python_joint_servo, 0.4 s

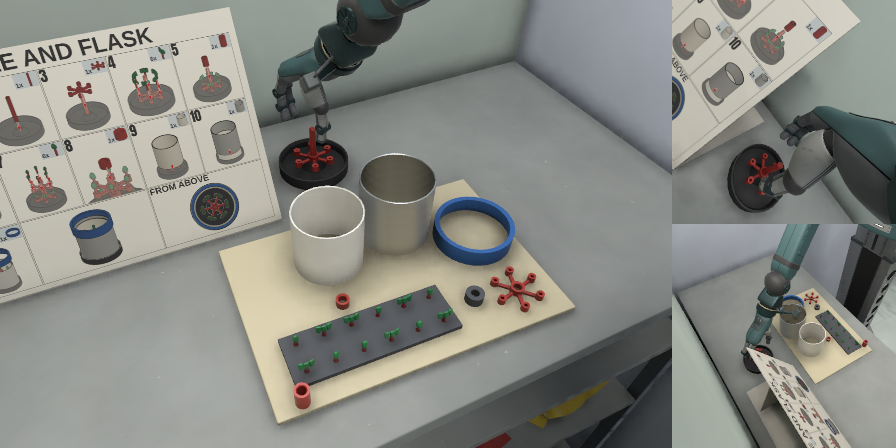R joints -11 66 73 3 0, 744 154 100, 1 1 -100, 98 19 2, 64, tips 15 7 124, 21 87 125, 4 87 126. Torso joints 817. Base. Camera 131 447 573, 61 -34 -72, -50 -87 -1
arm.servo_j([-0.199, 1.159, 1.276, 0.045, 0.007])
arm.gripper.move(0.064)
arm.move_thumb(0.015, 0.007, 0.124)
arm.move_index(0.021, 0.087, 0.125)
arm.move_middle(0.004, 0.087, 0.126)
torso.move(0.817)
base.move(0.000, 0.000, 0.000)

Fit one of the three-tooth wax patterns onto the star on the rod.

arm.servo_j([-0.200, 1.138, 1.285, 0.060, 0.007])
arm.gripper.move(0.065)
base.move(0.000, 0.000, 0.001)
